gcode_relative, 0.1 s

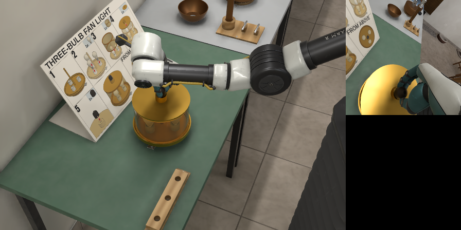R 553 -346 180, 10 13 -99, -60 -78 -16, 16, tips 3 28 123, 24 57 124, 7 61 125, -10 43 56, -22 42 51. Base. Camera 510 588 1115, 1 -66 -75, -100 0 -1

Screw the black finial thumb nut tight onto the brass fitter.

G91 G1 X0.0 Y0.0 Z0.0 A0.0 B0.0 C0.0 S20.5
M100 (thumb) -1.2 -3.3 0.0
M100 (index) 0.0 2.7 0.0
M100 (middle) 0.2 2.8 0.1
